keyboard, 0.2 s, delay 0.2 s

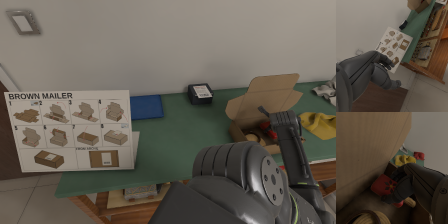R 463 499 461, 2 94 34, 91 -16 38, 50, tips 13 5 104, 17 68 105, 4 67 105, -10 65 102, -23 68 92. L -453 324 -80, -8 94 33, -38 27 -88, 40, tips 12 -13 104, 17 -66 105, 3 -66 106, -11 -66 102, -23 -68 92. Base. Head -57 41. Camera 555, 0 66 75, 100 0 0

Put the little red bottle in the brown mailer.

R> f1 x15
